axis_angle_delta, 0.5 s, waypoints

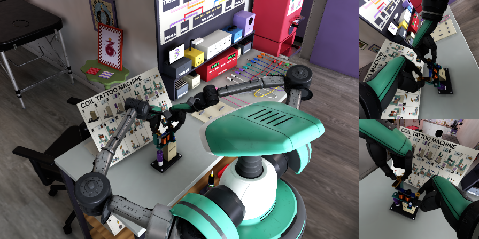R 466 -149 1062, 2 44 -90, 100 4 4, 3, tips 16 33 125, 16 58 126, 7 45 63, -10 43 56, -22 41 51. L 485 -74 1099, 1 -4 -100, -41 91 -4, 4, tips 15 -33 124, 17 -59 125, 7 -45 63, -10 -43 56, -22 -42 51. Base. Camera -223 566 1950, 51 -56 -65, -74 -67 0

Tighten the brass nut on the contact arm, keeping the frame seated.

right position: 0.0 0.0 0.1; rotation: -0.27 -0.39 0.88 0.2; gripper: 0.0; thumb: 0.1 2.2 -0.8; index: 0.4 -2.3 -1.0; middle: 0.0 -0.1 0.1; ring: 0.0 0.0 0.0; little: 0.0 0.0 0.0
left position: 0.0 0.0 0.0; rotation: -0.08 -0.75 0.66 0.2; gripper: 1.0; thumb: -0.1 0.3 0.0; index: -0.1 -0.3 0.0; middle: 0.0 0.1 0.3; ring: 0.0 0.1 0.2; little: 0.0 0.1 0.2
base: 0.0 0.0 0.0
